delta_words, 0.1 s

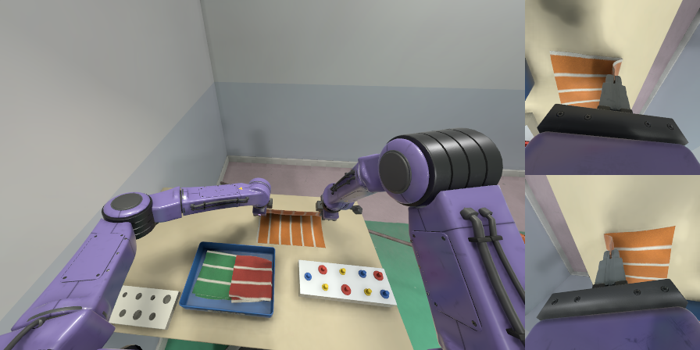R 256 629 419, 8 94 33, -9 34 -94, 2. L -3 632 439, 5 94 33, 7 -34 94, 2. Base. Head 3 44. Camera 1535, 0 70 72, 100 0 0

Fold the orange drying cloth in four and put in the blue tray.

R left 1 down 19 near 25 tipaway 0 close 2 L left 2 down 19 near 25 tipaway 0 close 2 B500500500
